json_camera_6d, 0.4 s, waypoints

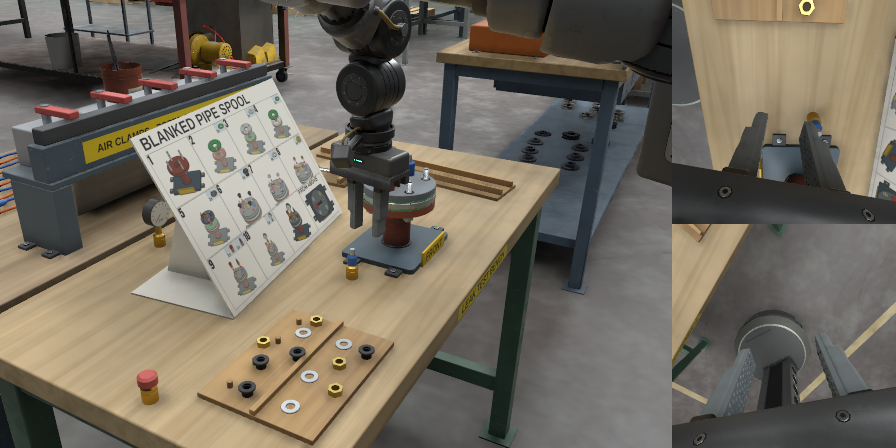R 553 -297 1158, 0 90 43, 94 -15 32, 57. L 47 -1 965, 0 90 43, -75 -28 59, 32. Base. Camera 541, 0 -91 -42
{"right": {"position": [0.553, -0.297, 1.158], "rotation": [-0.348, -0.400, 0.848, 0.937, -0.147, 0.316], "gripper": 0.057}, "left": {"position": [0.047, -0.001, 0.965], "rotation": [-0.658, 0.322, -0.680, -0.753, -0.285, 0.594], "gripper": 0.032}, "base": [0.000, 0.000, 0.000]}

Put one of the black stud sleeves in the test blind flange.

{"right": {"position": [0.553, -0.297, 1.158], "rotation": [-0.348, -0.400, 0.848, 0.937, -0.148, 0.315], "gripper": 0.057}, "left": {"position": [0.041, 0.117, 0.853], "rotation": [-0.767, 0.272, -0.581, -0.641, -0.329, 0.693], "gripper": 0.032}, "base": [0.000, 0.000, 0.000]}
